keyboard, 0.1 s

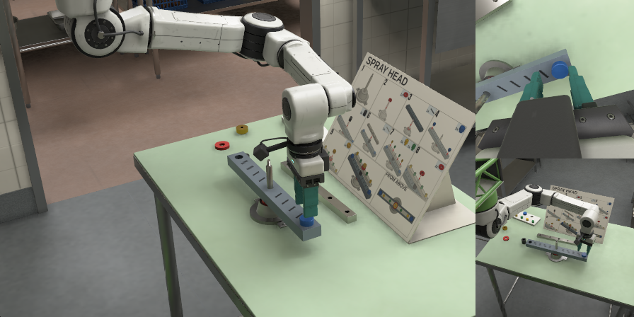R 87 827 1315, 0 100 0, 24 0 -97, 43. Base. Camera 935, -3 47 88, 100 6 0

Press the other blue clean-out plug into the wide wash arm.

> d2 r8 w22 q1 z3
